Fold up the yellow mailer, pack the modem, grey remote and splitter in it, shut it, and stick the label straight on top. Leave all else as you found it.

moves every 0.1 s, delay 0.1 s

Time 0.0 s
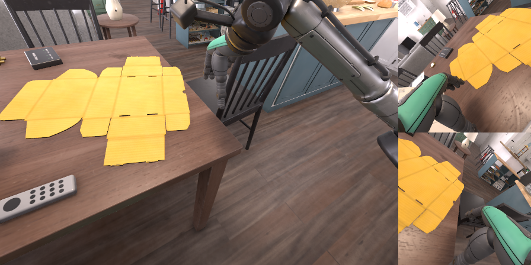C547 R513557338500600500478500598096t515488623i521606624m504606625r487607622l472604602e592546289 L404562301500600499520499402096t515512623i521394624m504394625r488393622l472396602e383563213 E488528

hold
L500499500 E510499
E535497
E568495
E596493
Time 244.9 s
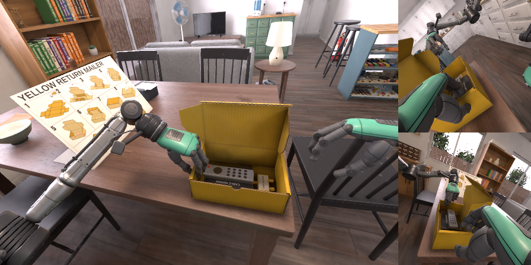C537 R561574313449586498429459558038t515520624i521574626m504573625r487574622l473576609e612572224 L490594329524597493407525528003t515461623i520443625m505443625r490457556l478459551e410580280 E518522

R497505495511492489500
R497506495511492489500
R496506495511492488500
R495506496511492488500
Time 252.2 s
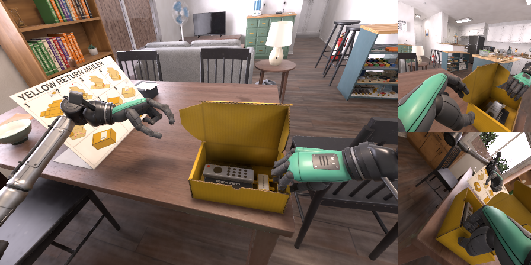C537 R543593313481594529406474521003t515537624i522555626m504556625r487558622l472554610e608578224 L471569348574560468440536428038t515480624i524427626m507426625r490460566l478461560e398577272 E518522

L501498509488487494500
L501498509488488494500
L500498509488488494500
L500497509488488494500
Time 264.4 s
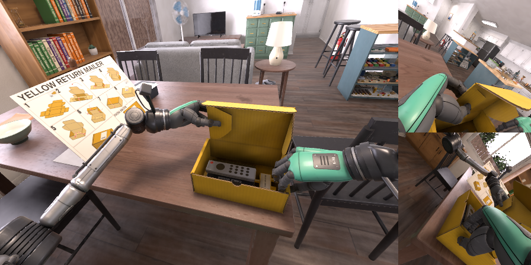C537 R543593313481594529406475522003t515537624i522555626m504556625r488557622l471552610e608578224 L508570352588527461457509410005t515461623i523441624m506441623r490457556l478458551e415584280 E518522

L502502503502508500500i500498500m500498500
L502502504502507500500t500501500i500498500m500497500
L499502504502506500500t500501500i500498500m500497500
L483502504501501500500t500511501i500492500m500491501r500501502l500501501
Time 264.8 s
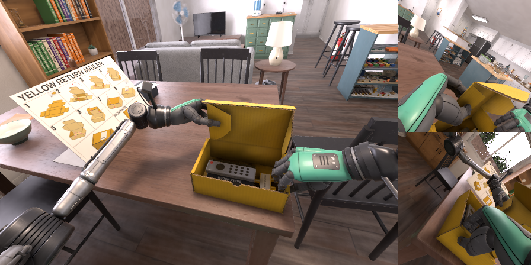C537 R543593313481594529406475522003t515537624i522555626m504556625r488557622l471552610e608578224 L508570353584528453448512415009t515463622i523439625m506440623r490457556l478458551e419583284 E518522

L466503506500494499500t500520501i500484500m500485502r500502506l501502505
L458503510500489499500t501524500i500482499m500485501r500501504l500501504e472500482
L461502512500488499500t500505501i501497500m500499501r500503504l500501503e474498484
L471500507504495503500t500495500i501507500m500505500r500502504l500500502
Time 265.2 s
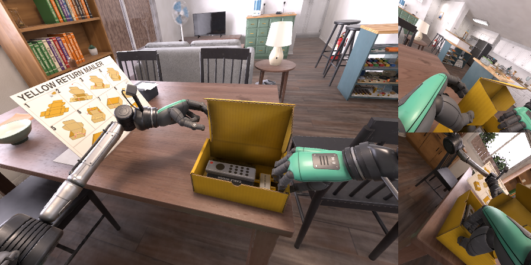C537 R543593313481594529406475522003t516537624i522555626m504556625r487557622l471552610e608578224 L499570354585528455450514414036t515477624i523426625m506427625r490458560l478460554e413583280 E518522

L481499500508502508500t500492501
L485498497511506510500m500502500l501500502
L486499496511507510500r500500502
L486499496511506510500l500500502
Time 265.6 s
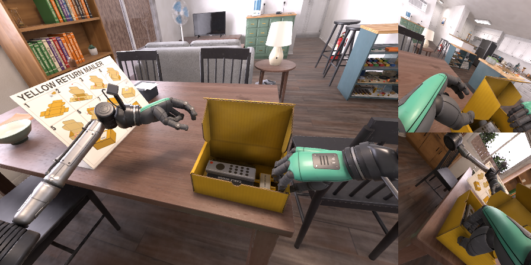C537 R543593313481594529406475522003t516537624i522555626m504556625r487557622l471552610e608578224 L487570355585537462453518413034t515478624i524429625m506429625r490460564l478460557e406579278 E518522

L486499495511506511500r500499501
L486498495511506511500
L486498496511506511500l501501501
L486499496511506511500
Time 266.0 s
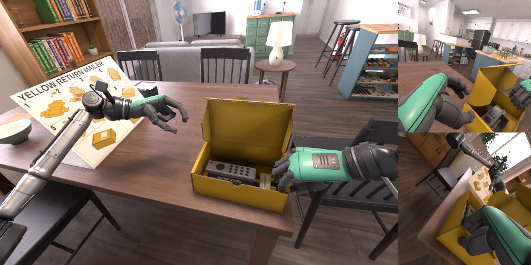C537 R543593313481594529406475522003t516537624i522555626m504556625r487557622l471552610e608578224 L480569352572559463441525423033t515477625i524429625m506429625r490460566l478460559e402575279 E518522

L486499495511506510500
L486499495511506510500
L486499495511507511500
L486499495511507511500
